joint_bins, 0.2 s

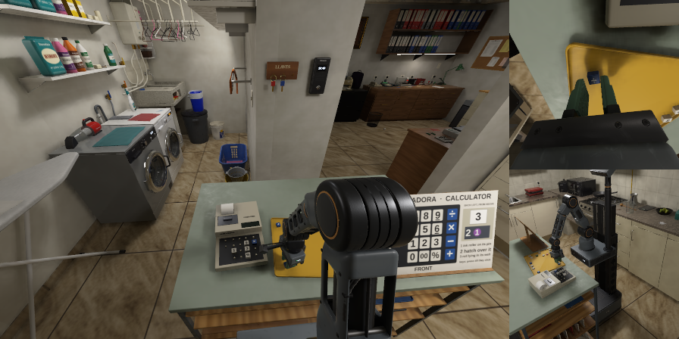R joints 0 17 136 0 27 78, 368 0 38, -1 0 -100, 98 21 -1, 23. Torso joints 497. Base. Camera 28 159 702, 82 -7 -57, -9 -100 0

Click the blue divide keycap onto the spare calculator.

128 133 127 128 123 131 62 128 128 128 128
